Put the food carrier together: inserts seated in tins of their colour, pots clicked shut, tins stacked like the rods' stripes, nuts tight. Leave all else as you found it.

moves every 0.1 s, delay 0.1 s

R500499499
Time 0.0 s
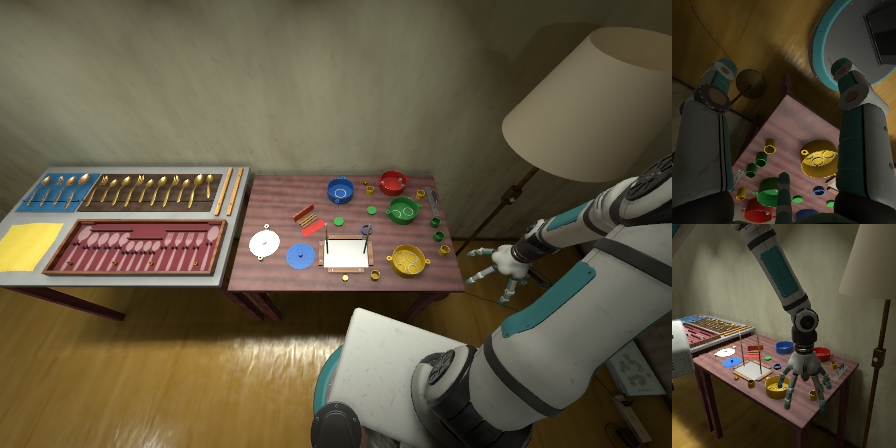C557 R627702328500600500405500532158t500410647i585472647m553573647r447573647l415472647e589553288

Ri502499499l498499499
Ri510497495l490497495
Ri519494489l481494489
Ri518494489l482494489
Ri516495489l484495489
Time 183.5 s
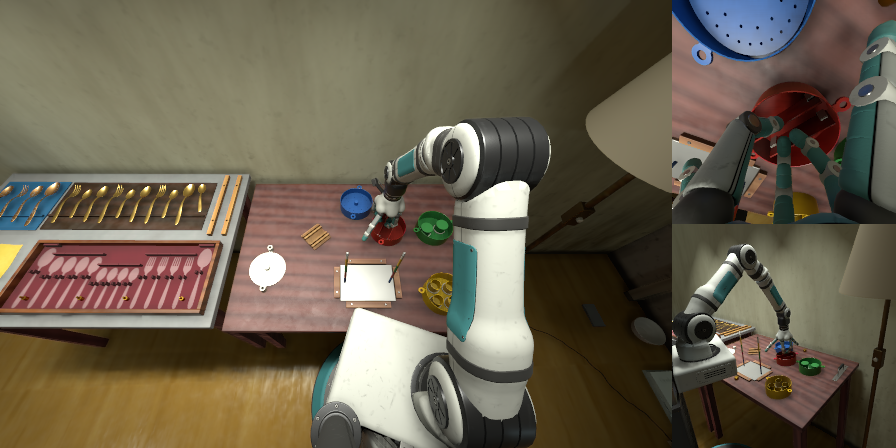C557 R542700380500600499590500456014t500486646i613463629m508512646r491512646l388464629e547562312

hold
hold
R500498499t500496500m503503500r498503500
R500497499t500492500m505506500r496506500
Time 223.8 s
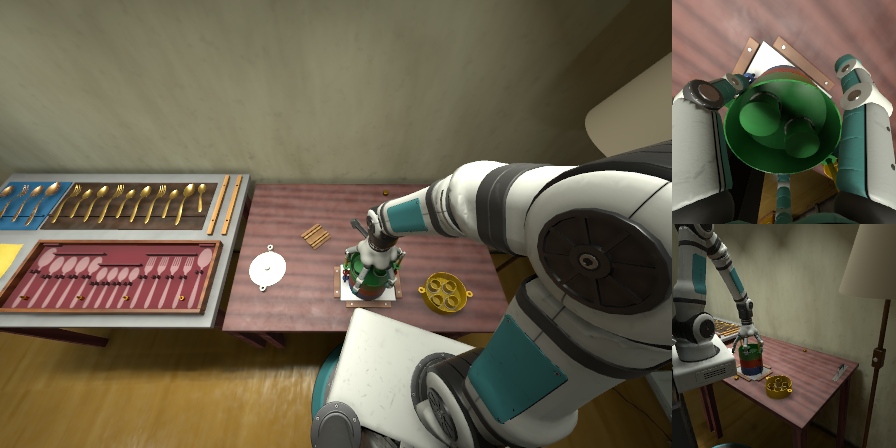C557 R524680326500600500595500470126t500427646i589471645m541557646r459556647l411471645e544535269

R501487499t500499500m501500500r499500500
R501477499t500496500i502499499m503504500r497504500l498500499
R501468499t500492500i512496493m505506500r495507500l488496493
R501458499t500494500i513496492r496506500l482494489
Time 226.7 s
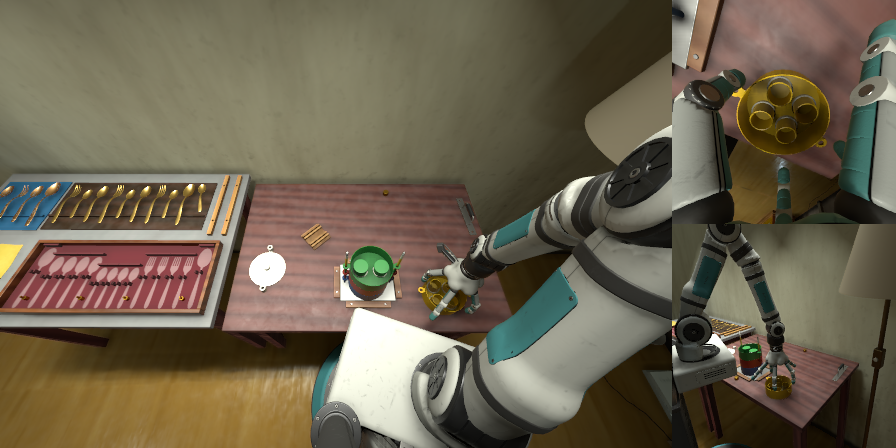C557 R586697315500600500592500462140t500422647i613463629m546563647r454563647l387463629e568541280

R500508499
R501513499t500498500r499502500
R501516499
R500514499
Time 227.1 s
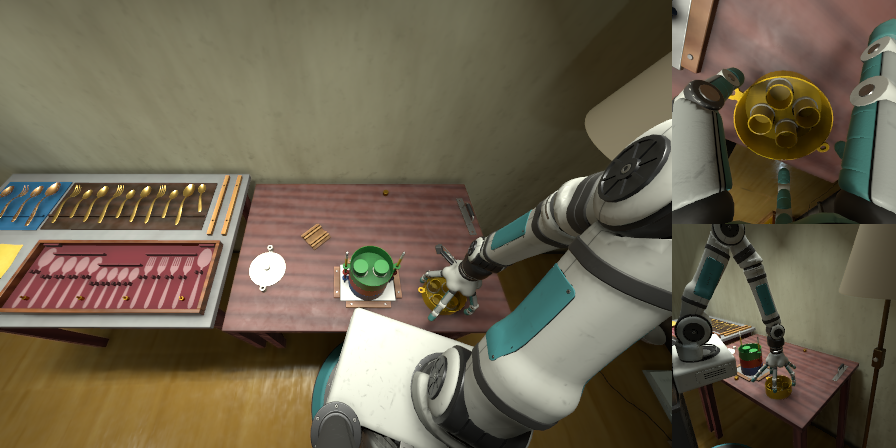C557 R586702315500600500592500462144t500420647i613463629m547565647r453565647l387463629e571544286

R500509499
R500504499
hold
hold
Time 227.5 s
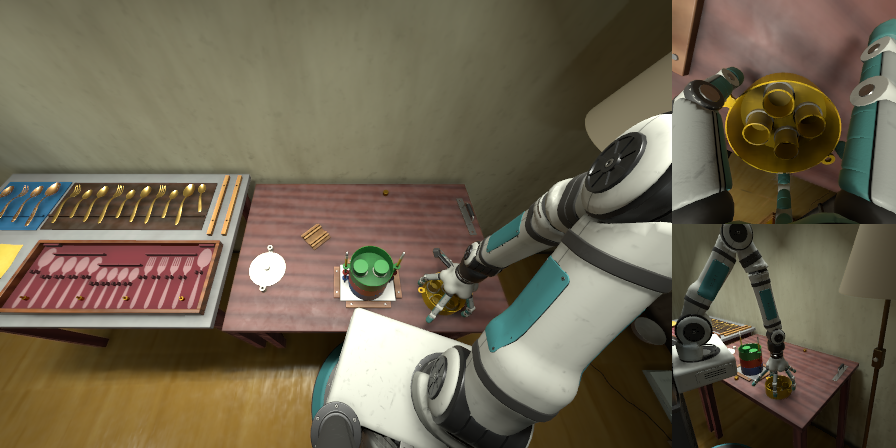C557 R586706315500600500592500462145t500419647i613463629m547565647r453565647l387463629e572546288

R500500499t500503500m499499500r501499500
Rt500507500m497496500r503496500
Rt500506500
Rm497496500r503496500
Rm497496500r503496500
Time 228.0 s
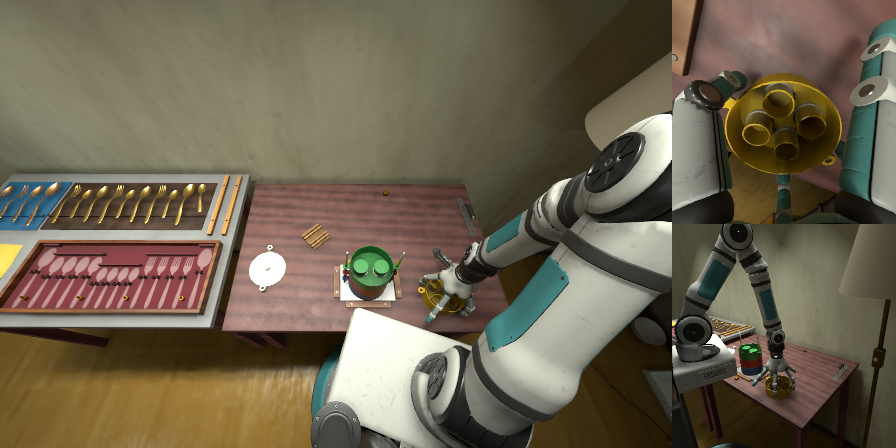C557 R586706315500600500592500462134t500426647i613463629m544561647r456561647l387463629e572546288

Rt500501500m497496500r503496500
Rt500502500m497496500r503496500
Rt500503500m497496500r503496500
Rt500503500m497496500r503496500
hold
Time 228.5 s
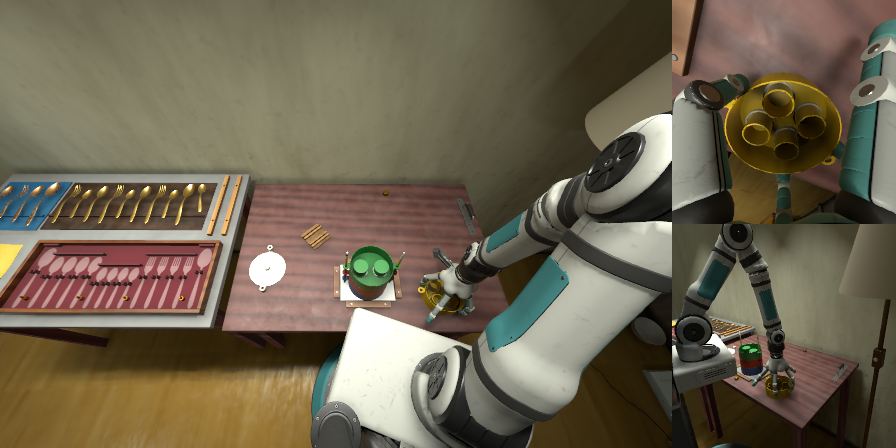C557 R586706315500600500592500462126t500428647i613463629m541556646r459557646l387463629e572546288

Rt500512501i497501502m493490501r507491501l504501504
Rt500522500i494502505m488484500r512484500l506502505
Rt500525500i492503507m486482500r513482500l506502505
Rt500526499i494502505m485480499r514481499l506502505
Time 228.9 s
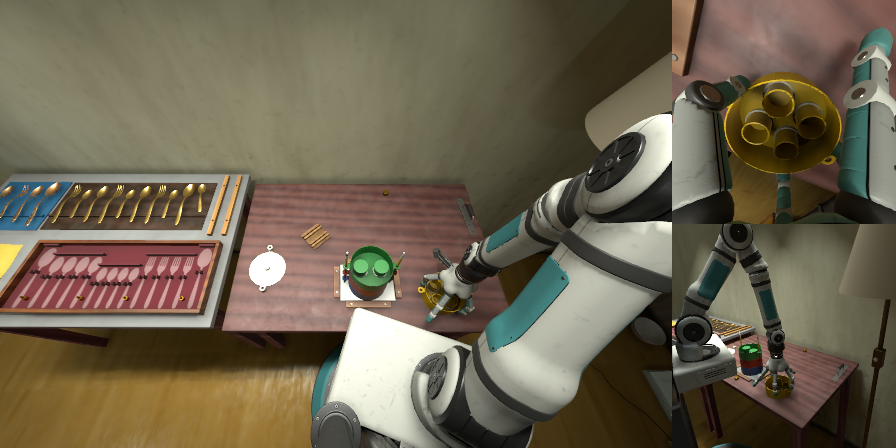C557 R586706315500600500592500462122t500429647i605466636m540555647r460555647l393465634e572546288

R500494499t500526498i496501503l506502505
R500487499l506502505
R499478499500499500500i499501501l506502504
R498468500500498500500m486480499l506502504
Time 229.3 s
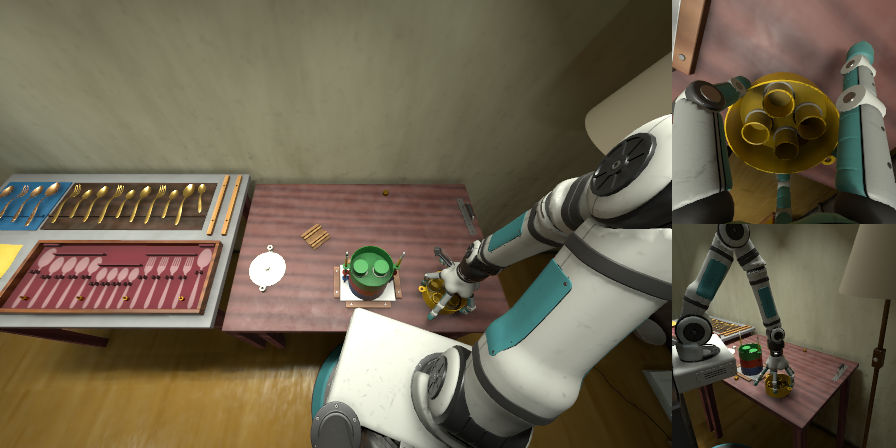C557 R586700315500600500593500462122t500429647i599467640m540555647r460555647l399467639e570542283

R495458502500495500500
R492452504500491500500l505502503
R488450506500488500500
R486450507500486501500
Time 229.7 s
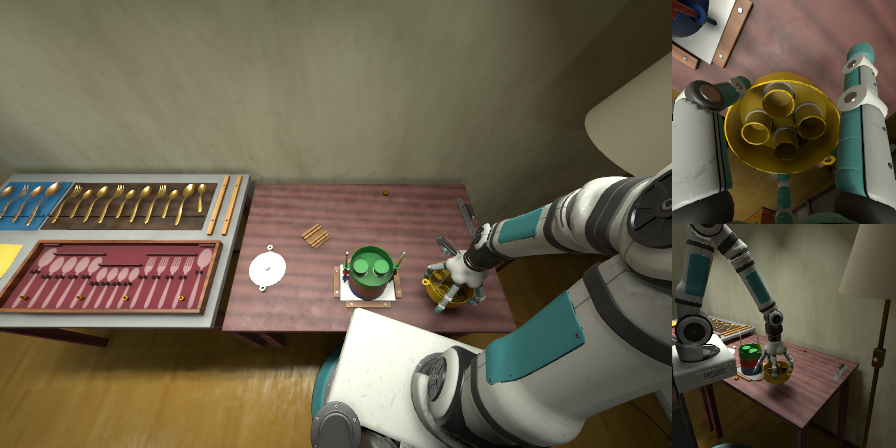C557 R582680317501600500597499474122t500429647i600468640m540555647r460555647l405469642e558534264

R485450507500485501500i499500500l503501501
R485450507500486500500
R481451508500488500500l503501501
R477454508500490501500i496501502l503501502
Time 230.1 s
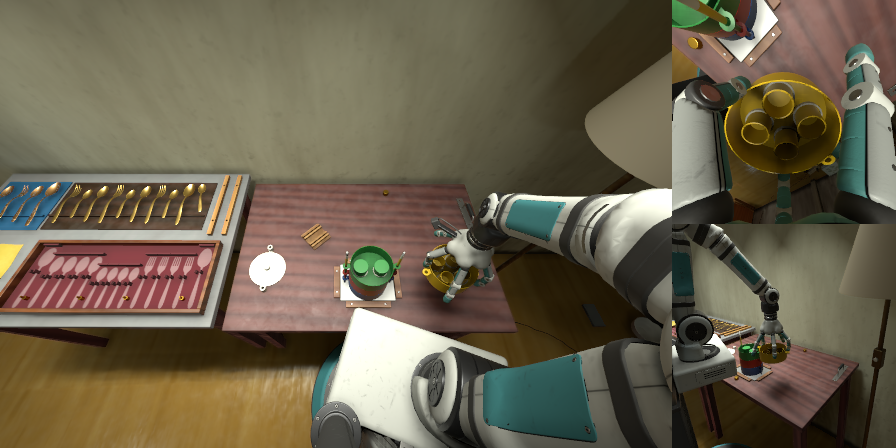C557 R575658321501600501600499495122t500429647i599468640m540555647r460555647l408470644e550532244

R471459507499494501500i495501503
R465463506499500501500i494502503
R459470506500506500500
R454477505500510500500
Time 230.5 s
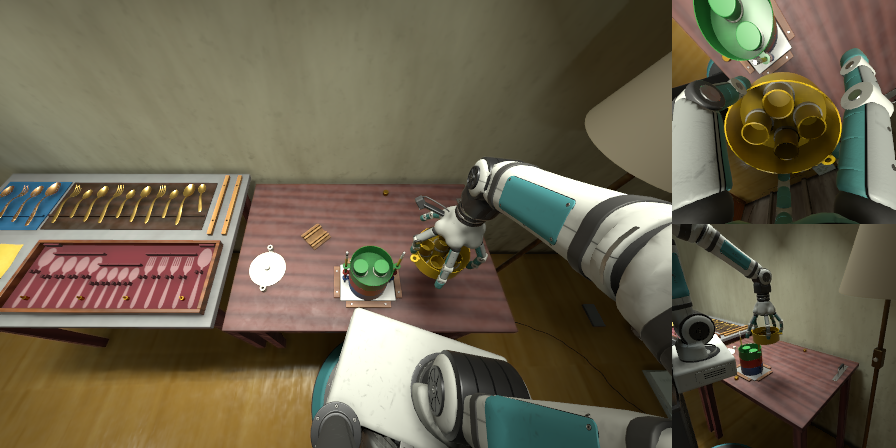C557 R559642323501600500600499497122t500430647i593470644m540555647r460555647l410471645e550533233

R451482504500514501500i496501502l500500499
R450487503500516501500
R449492504500516501500
R451499504500514501500
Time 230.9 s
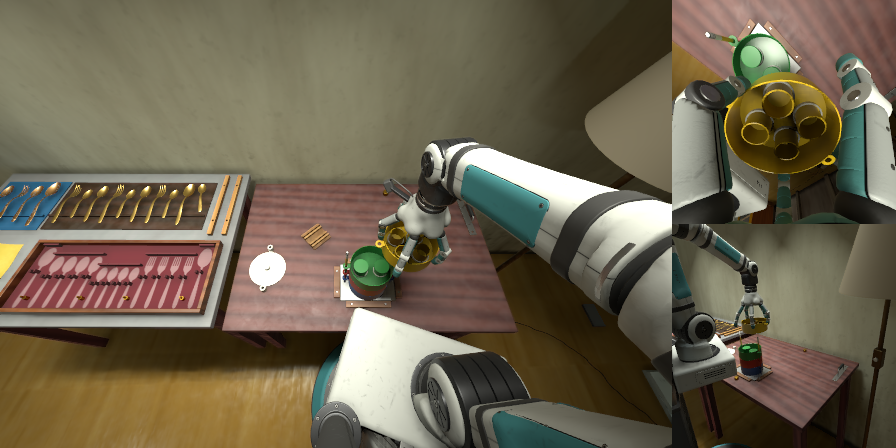C557 R537636325501600500597499475122t500429647i589471645m540555647r460555647l411471645e554533233

R462517505500508501500
R475534505500501501500
R488539503
R497535501
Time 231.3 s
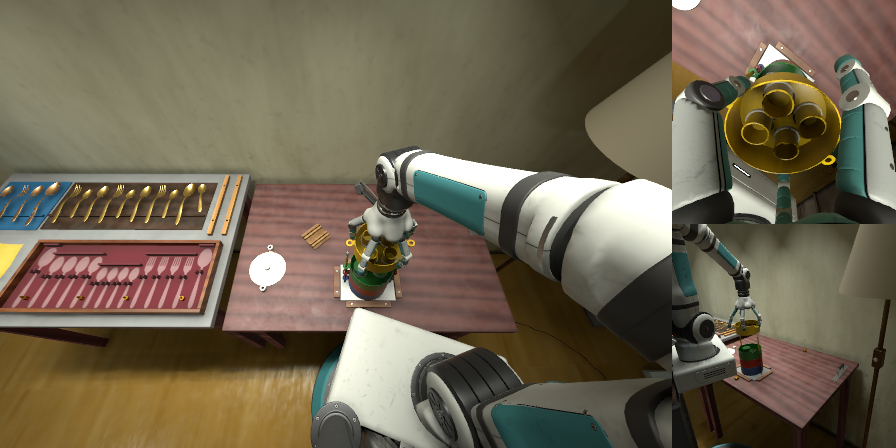C557 R524647326501600499595499469122t500429647i589471645m540555647r460555647l410471644e552532244

R501524500
R501514499
R501506499
hold
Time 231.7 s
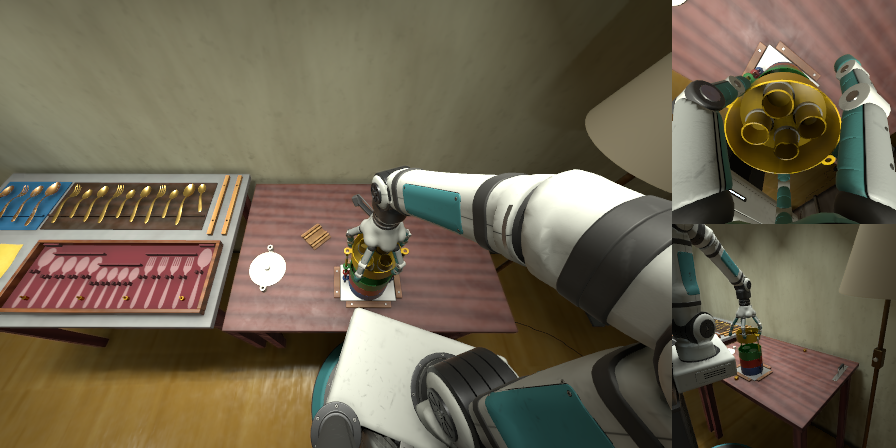C557 R524655326501600500595499469122t500429647i589471645m540555647r460555647l410471644e550532249

hold
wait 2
R501502499
R501505499
R501506499
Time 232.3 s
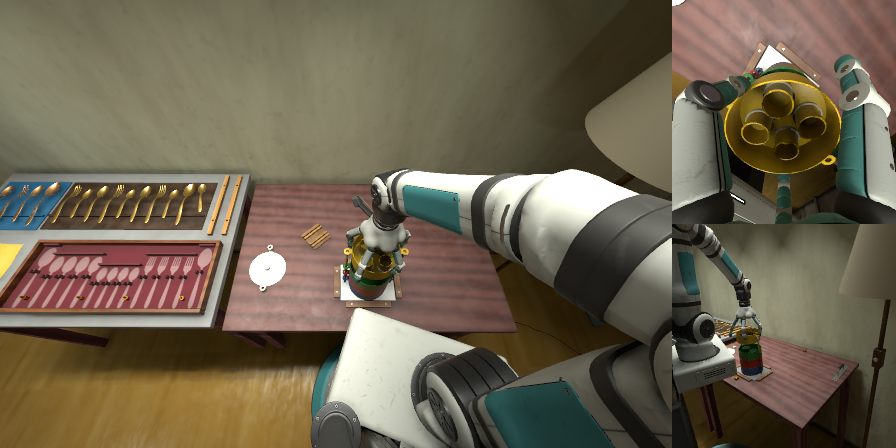C557 R524656326501600500595499469122t500429647i589471645m540555647r460555647l410471644e550532249

R501507499
R501507499
R500505499
R500502499
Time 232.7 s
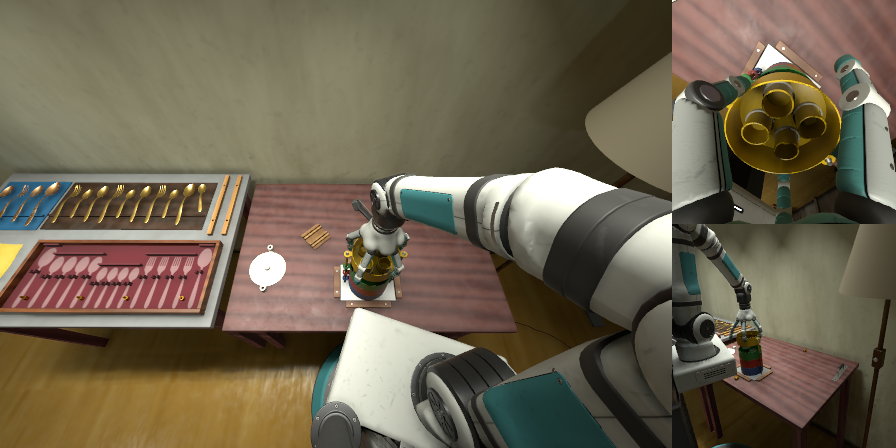C557 R524660326501600500595499469122t500429647i589471645m540555647r460555647l410471644e549532252

hold
hold
R501499500m487479499l501500501
hold
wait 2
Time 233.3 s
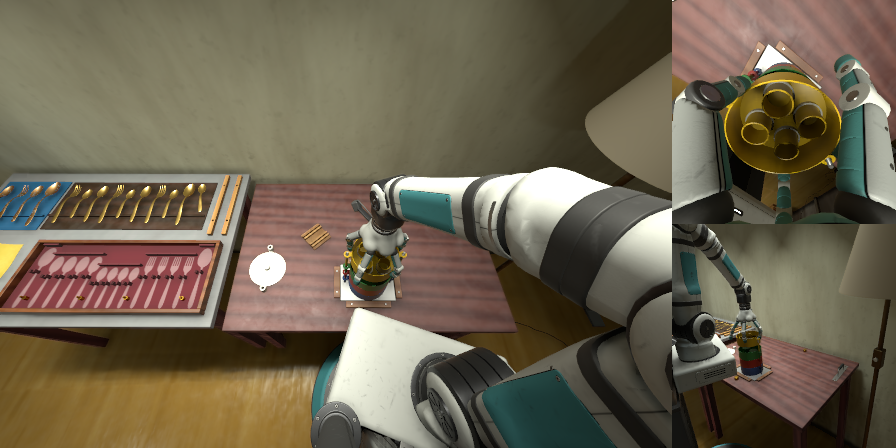C557 R524660326501600500595499469122t500429647i589471645m540555647r460555647l411471645e549532252

R501503499
R501508499
R501513499
R501515500
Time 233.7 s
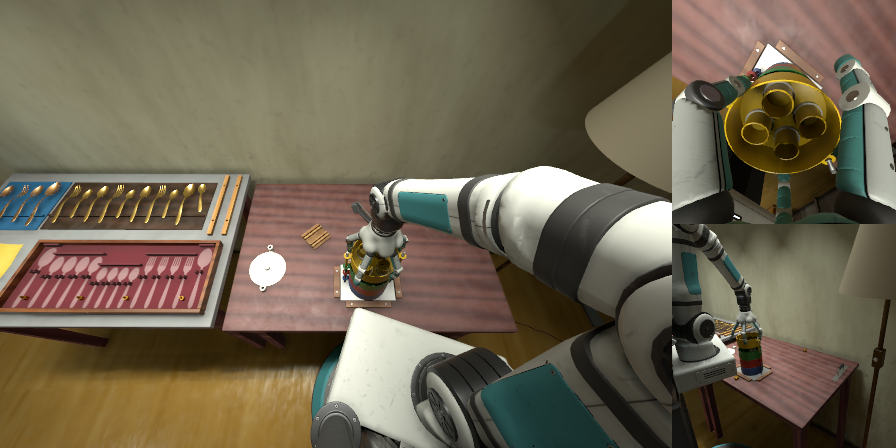C557 R524664326501600500595499469122t500429647i589471645m540555647r460555647l411471645e548533255

R501513499
R501508499
hold
R501500499
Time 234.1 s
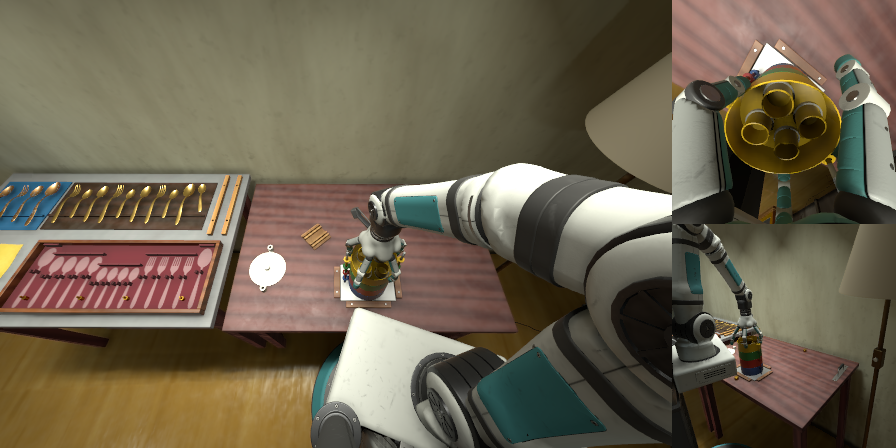C557 R524668326501600500595499469122t500429647i589471645m541555647r460555647l411471645e547533258

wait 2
R500501499t500513500m493490500r507490500
Rt500501500m500500501r500500501
R501501499t500499500m500501500r500501500
Rm500501500r500501500
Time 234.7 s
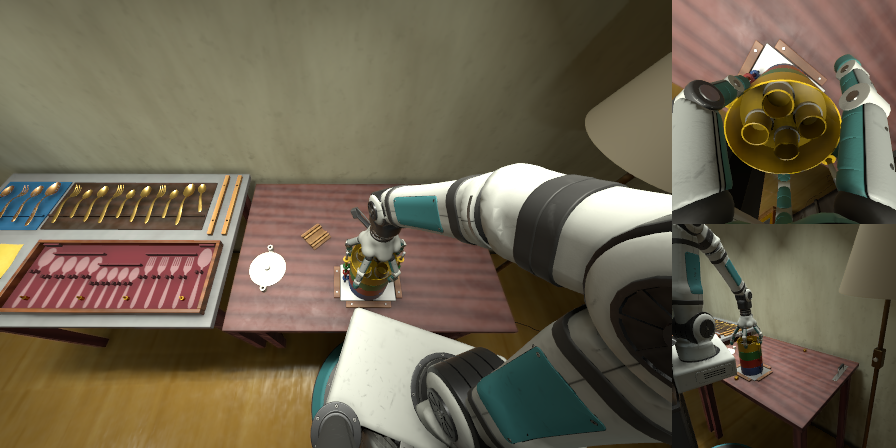C557 R524668326501600500595499469125t500428646i589471645m541556647r460556647l411471645e547533258

R501497499t500500501r499500500
R501493499t500499500m501500500r499501500
R501487499t500496500i502500499m503504500r497504500l498499499
R501484499t500493500i512496493m506508500r495506500l488496493
